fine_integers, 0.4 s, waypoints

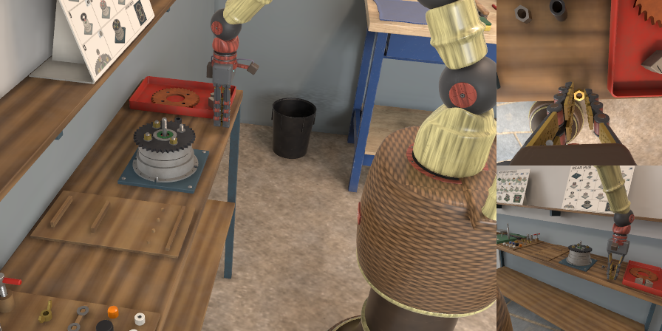R 582 -250 36, 0 0 -100, 0 -100 0, 16. Base. Camera 373 1166 800, 7 -84 -54, -99 -12 6
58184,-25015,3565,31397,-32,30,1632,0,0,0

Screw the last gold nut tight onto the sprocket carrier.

59239,-22182,7583,30727,6496,30,1057,0,-1,-1
